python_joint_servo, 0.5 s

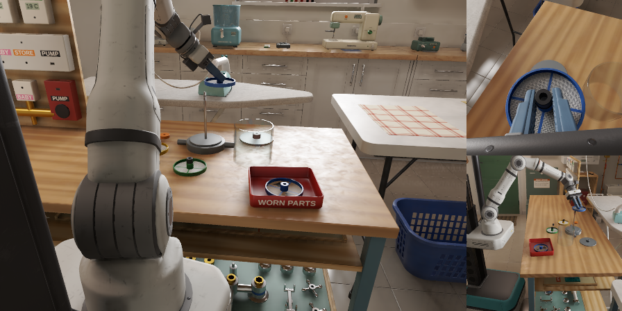R joints -23 28 87 -52 59 -83, 695 101 229, 48 -53 -70, -75 -66 -1, 18. Torso joints 405. Base. Camera -239 -246 431, 86 28 -43, 31 -95 2
arm.servo_j([-0.394, 0.492, 1.521, -0.904, 1.033, -1.446])
arm.gripper.move(0.018)
torso.move(0.405)
base.move(0.000, 0.000, 0.000)

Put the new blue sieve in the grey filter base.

arm.servo_j([-0.474, 0.479, 1.575, -0.908, 1.051, -1.373])
arm.gripper.move(0.000)
